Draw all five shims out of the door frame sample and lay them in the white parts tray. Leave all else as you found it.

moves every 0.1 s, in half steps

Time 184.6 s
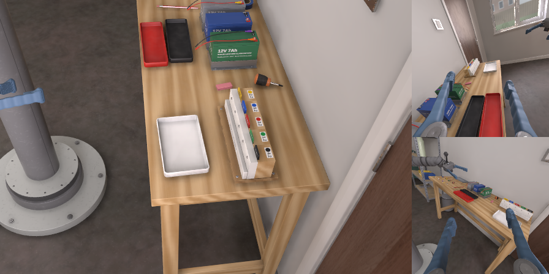C549 R408673436569525568572463441124e301694434 L465673559539515409414542470124e377676671

R500500500500500500460
R511500503500504503460
R531502510501510507460
R559506517502516511500
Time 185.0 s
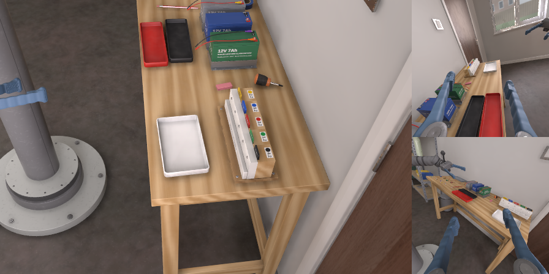C549 R411673437571526566571465438098e302694434 L465673559539515409414542470124e377676671

R584508523504520513460
R606510530504522513460e571528500
R619512535504522513460e585528498
R626512537504522513460e594524496
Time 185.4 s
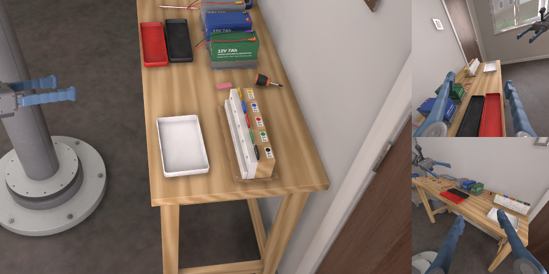C549 R430675442576531558565472429077e313699434 L465673559539515409414542470124e377676671

R629512537504522513460e598520494
R630512538504522513476e603516497
R630512538504522513500e608512502
R629514537504522513500e612510506
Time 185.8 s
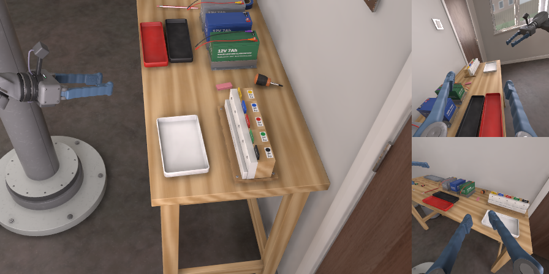C549 R453677449579536549558480421042e331701433 L465673559539515409414542470124e377676671

R629514537502522514500e614506515
R627516538502522514500e617502521
R629516540501522513500e618498528
R629516540502522511500e613492529
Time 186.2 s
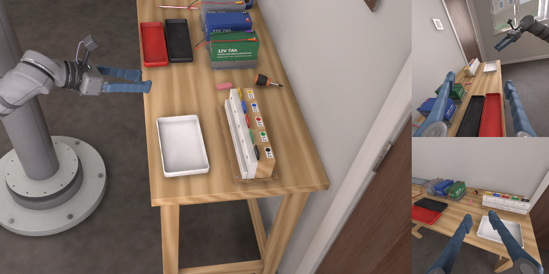C549 R475680456582542540549485414042e352702435 L465673559539515409414542470124e377676671

R630518538504522513500e607478513
R629518537504522513500e601462494
R627520538502522514500e600450485
R626522537502522514500e601442486
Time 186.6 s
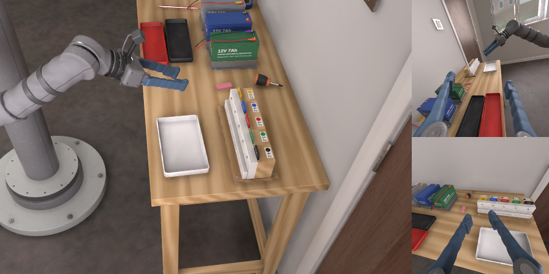C549 R498683463582548530539491408042e371696436 L465673559539515409414542470124e377676671

R626524537504520513500e604436495
R624528535504520513500e603432503
R624530535502522511500e605430517
R617530533501522513500e601428527
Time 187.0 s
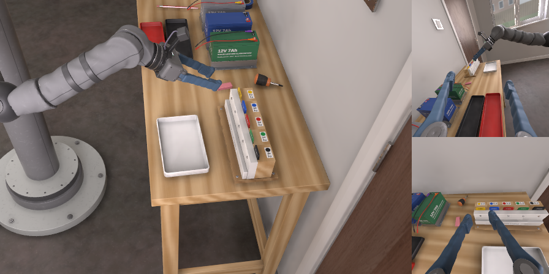C549 R520688470581554521528496404042e390684436 L465673559539515409414542470124e377676671

R606530530504522513500e595428532
R590532524504520513500e582432533
R571534519504520513500e569438534
R552532515501516510500e550454530
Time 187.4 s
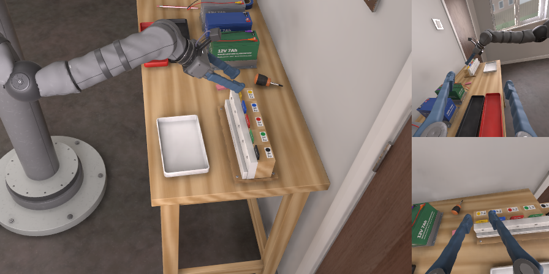C549 R535693474579560514518500402042e405672442 L465673559539515409414542470124e377676671

R534528507e530472521
R517522504e514486509
R508514500e506490497
hold
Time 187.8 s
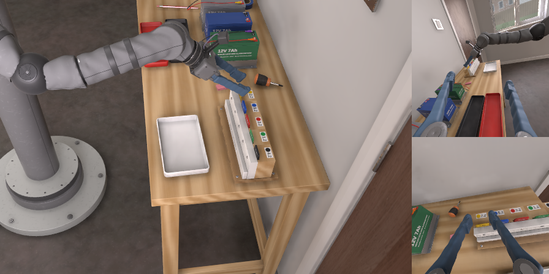C549 R539697475578562511514500401042e409668445 L465673559539515409414542470124e377676671

hold
hold
hold
R500514503500498500500e499498496
R500526506e499496493
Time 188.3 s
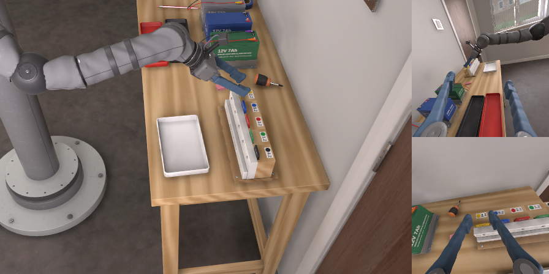C549 R539699475578562511514500401042e409668444 L465673559539515409414542470124e377676671

R500532503e499494493
R499526501e499496493
hold
hold
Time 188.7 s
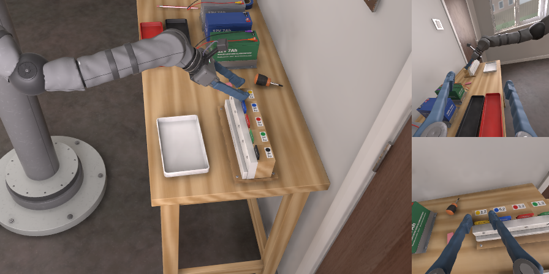C549 R539703475578562511514499401042e409667443 L465673559539515409414542470124e377676671

hold
R501502501500500500460
R501500501500500500460
R500500503500500500460
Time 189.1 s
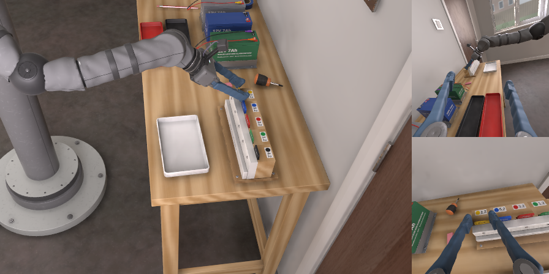C549 R539703475578562511514499401042e409667443 L465673559539515409414542470124e377676671

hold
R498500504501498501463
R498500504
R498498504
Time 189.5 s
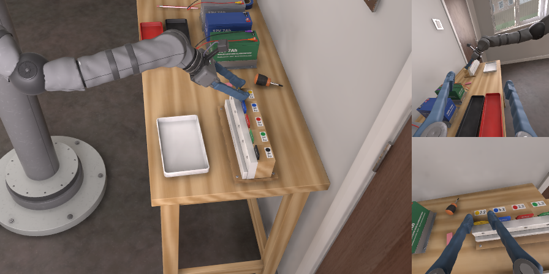C549 R539703475578562511515499401036e409667443 L465673559539515409414542470124e377676671

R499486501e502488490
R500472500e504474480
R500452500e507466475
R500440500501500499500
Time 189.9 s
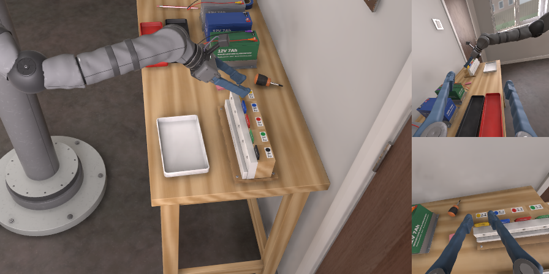C549 R540699475578562512515500401038e410663441 L465673559539515409414542470124e377676671

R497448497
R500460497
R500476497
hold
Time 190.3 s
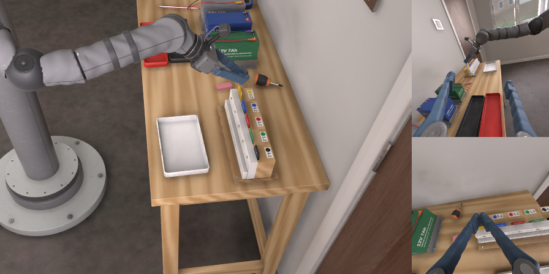C549 R539691475578561512515500401000e410660438 L465673559539515409414542470124e377676671

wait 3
R500500500500500500540
R500500500500500500540
R500500500500500500540
R500500500500500500540
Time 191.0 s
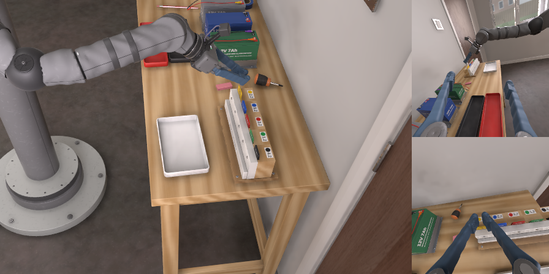C549 R539691475578562512515500401020e410659438 L465673559539515409414542470124e377676671

R500500500500500500534
hold
R499508501
R498526504
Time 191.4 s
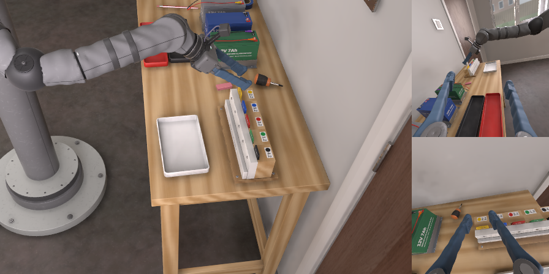C549 R539692475578562512515500401042e410660438 L465673559539515409414542470124e377676671

R500542506
R501548504
R501542501
R500534500
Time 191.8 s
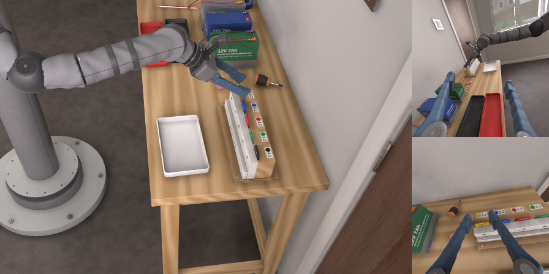C549 R539699475578562512515500401042e410663440 L465673559539515409414542470124e377676671

R500522500
hold
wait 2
R500500500500500500460
R500500500500500500460
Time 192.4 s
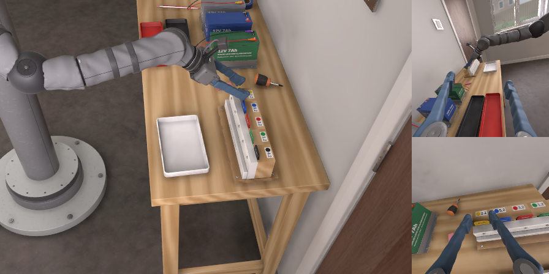C549 R539701475578561512515500401042e409664441 L465673559539515409414542470124e377676671

R500500500500500500460
hold
R498500504500500500463
hold
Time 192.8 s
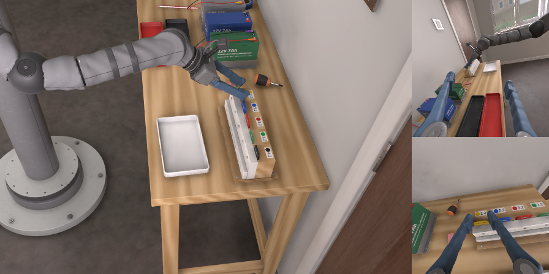C549 R539701475578561511514500401036e409664441 L465673559539515409414542470124e377676671

R499500501
R500498500
R500496497
R500486497
R500476497
R500462497
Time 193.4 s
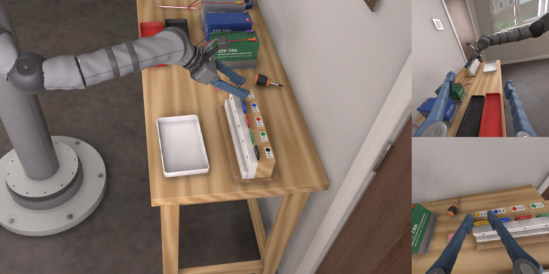C549 R539700475578562512515500401036e410663440 L465673559539515409414542470124e377676671

R500454497
R500456497
R499464499
R500480500
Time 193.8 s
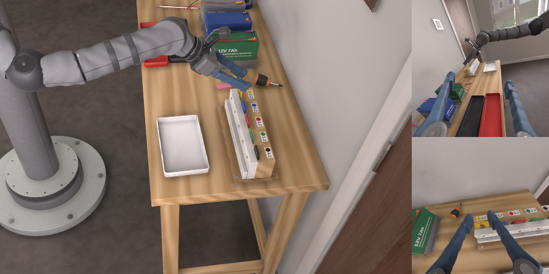C549 R539693475578561511514500401036e410660439 L465673559539515409414542470124e377676671

R500490500
hold
hold
R476500495
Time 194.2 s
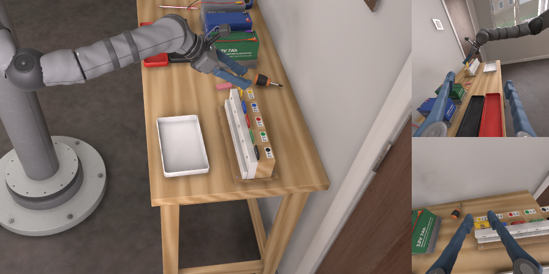C549 R539691475578561511514500401036e410660438 L465673559539515409414542470124e377676671

R452500487
R423502475
R405508468501498501500
R393518460500498508500
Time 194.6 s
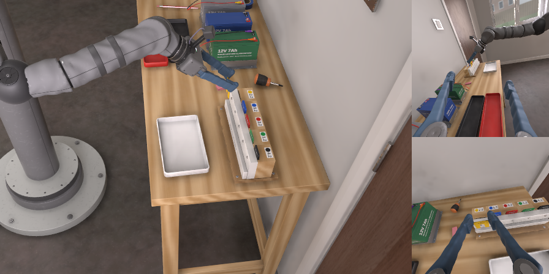C549 R530691472578561511514500401036e402663428 L465673559539515409414542470124e377676671

R387530457498498515500
R393546457497498527500
R404560458496496537500
R422574463494496541500
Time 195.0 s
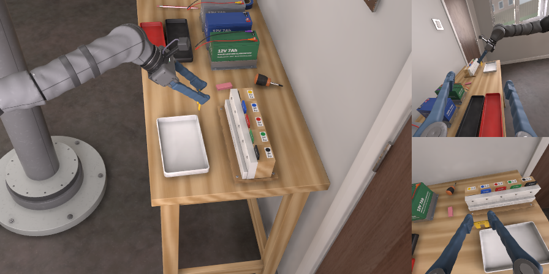C549 R509699463570571511515500401036e391662416 L465673559539515409414542470124e377676671

R443578471494496544500
R464576481492498545500
R479564489492498542500
R489550497494498532500
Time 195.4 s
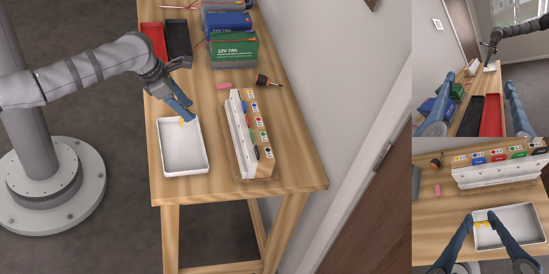C549 R501712459549587508517500401036e394658417 L465673559539515409414542470124e377676671

R493534498496498522510
R497518500498500513506
R500508500
hold
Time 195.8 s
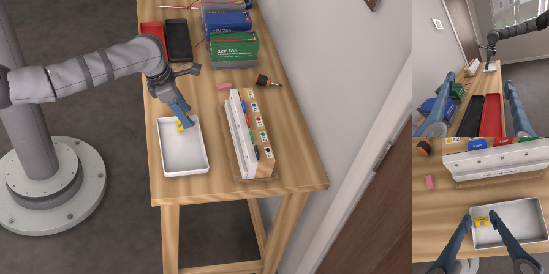C549 R500716459540591508518500402046e398657420 L465673559539515409414542470124e377676671

hold
R500500500
hold
hold
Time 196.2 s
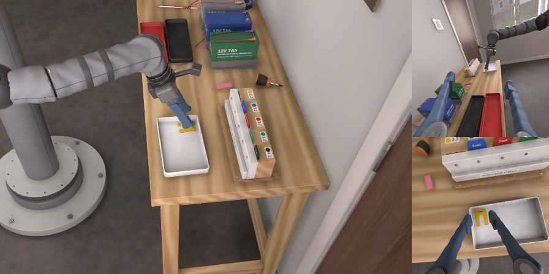C549 R501716459540591507518500402042e398657420 L465673559539515409414542470124e377676671

hold
R503478500500500497500
R508454500500500494500
R528428501502500485500
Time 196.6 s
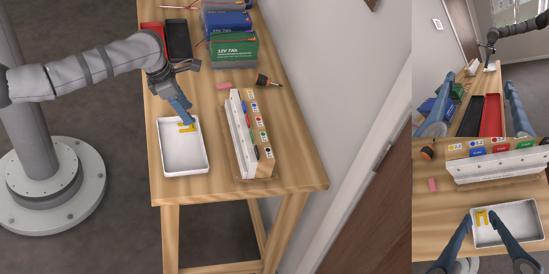C549 R501711459542590507517500402042e398656420 L465673559539515409414542470124e377676671

R547416503504500475500
R571414506506502468500
R589418508506502465500
R603432509506502465500
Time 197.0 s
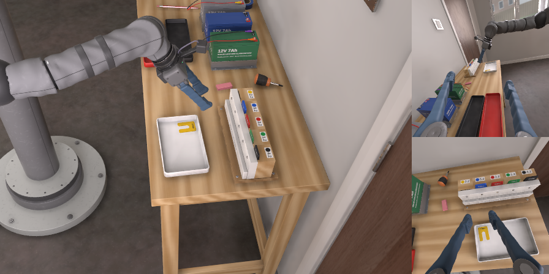C549 R514697460558581510517500401042e400654420 L465673559539515409414542470124e377676671

R610446508507502464500
R607462508506502462500
R600476509506502462500
R587494507504504469500
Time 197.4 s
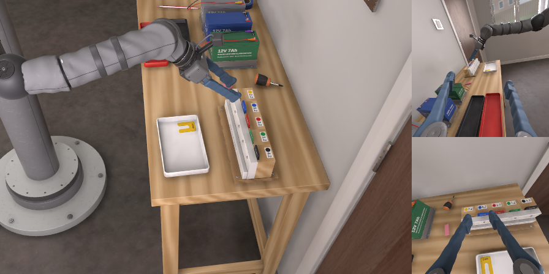C549 R533690462574566512516500401042e405656428 L465673559539515409414542470124e377676671

R572506505504502478500
R549526504502502487500
R528542501
R511552500
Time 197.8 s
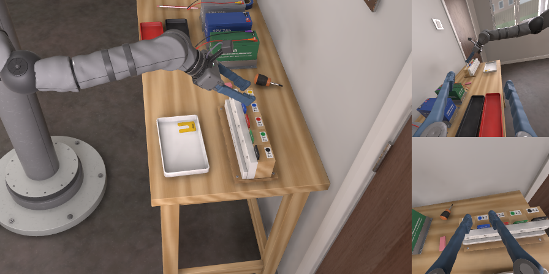C549 R541693462578561512515500401042e409659435 L465673559539515409414542470124e377676671

R504554502
R500546500
R500536500
R500518500
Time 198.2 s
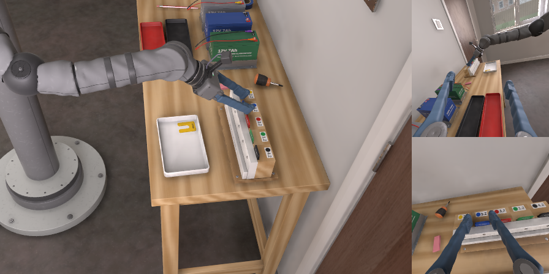C549 R542701462579560512515500401042e408663437 L465673559539515409414542470124e377676671

hold
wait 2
R500500500500500500460
R500500500500500500460
R500500500500500500460
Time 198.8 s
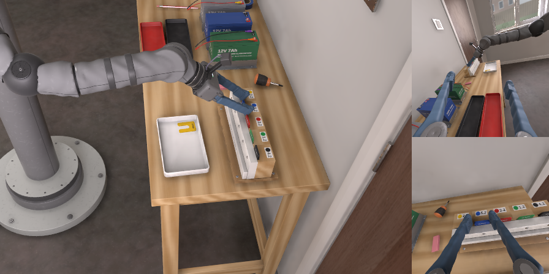C549 R542702462579560512515500401043e408663438 L465673559539515409414542470124e377676671

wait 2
R498500504500500500490
R500500503500500500490
R500498500500500500490
R501494499
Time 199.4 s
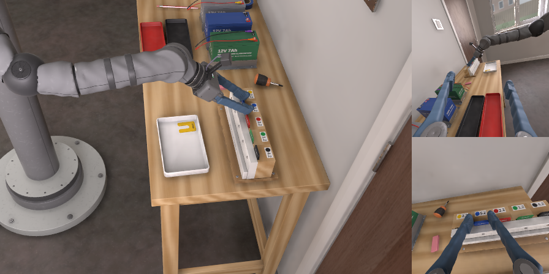C549 R542702462579560512515500401036e408663438 L465673559539515409414542470124e377676671

R500482497
R501470499
R501454499
R500446500
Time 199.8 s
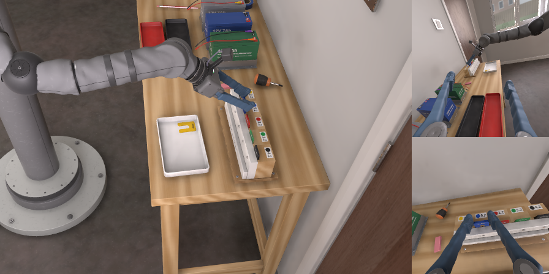C549 R542699461579561511515500401036e409661437 L465673559539515409414542470124e377676671

R499444499
R499460499
R499476499
R500490500
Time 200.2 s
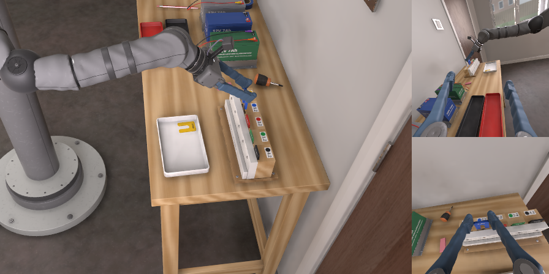C549 R542690461579560511515500401036e409658435 L465673559539515409414542470124e377676671

R500500500
hold
hold
R478500496
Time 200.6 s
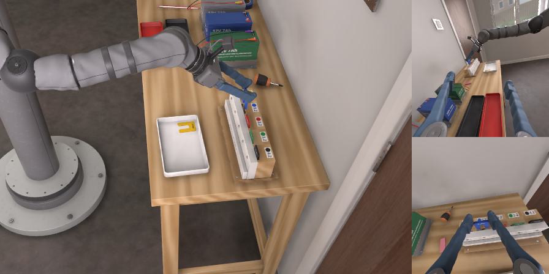C549 R542690461579560512515500401036e409658434 L465673559539515409414542470124e377676671

R454500491
R424502483
R406504478
R389508474501498501500e413526423
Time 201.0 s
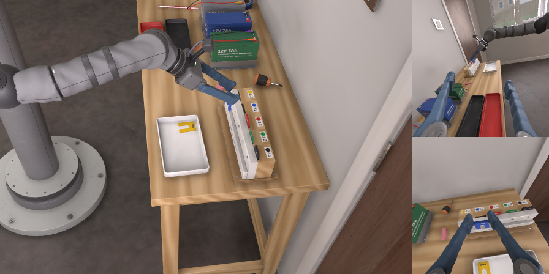C549 R528691458579560511514500401036e400661425 L465673559539515409414542470124e377676671

R382514472500498506500
R381524471498498515500
R382534469497498527500
R388548470496496534500
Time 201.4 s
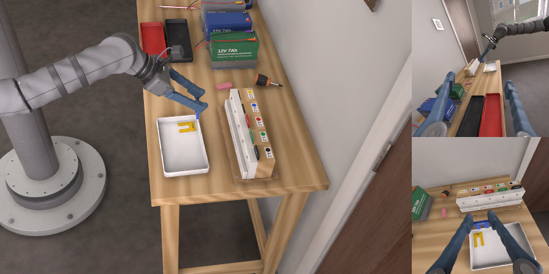C549 R510694454575565511515500401036e385663412 L465673559539515409414542470124e377676671

R398558471494496538500
R416568477494496541500
R436570483494498541500
R457568488494498538500
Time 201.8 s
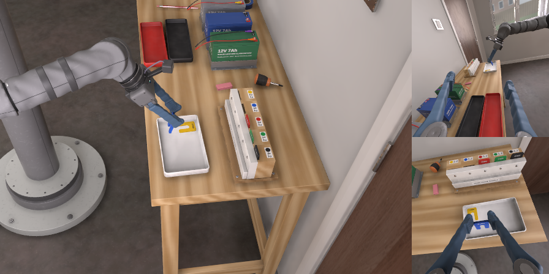C549 R493707449556583509517500401036e381659407 L465673559539515409414542470124e377676671

R472560493494498535500
R486546497496498528500
R493534498498498518510
R497518500498500510505
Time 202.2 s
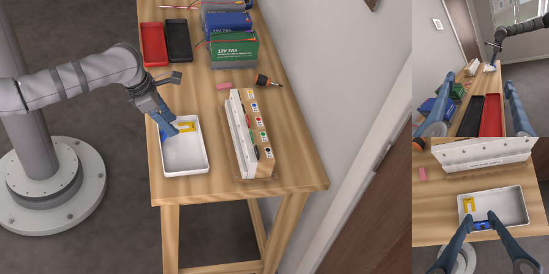C549 R490714448543590508518500402036e386657410 L465673559539515409414542470124e377676671

hold
R501502499
hold
hold
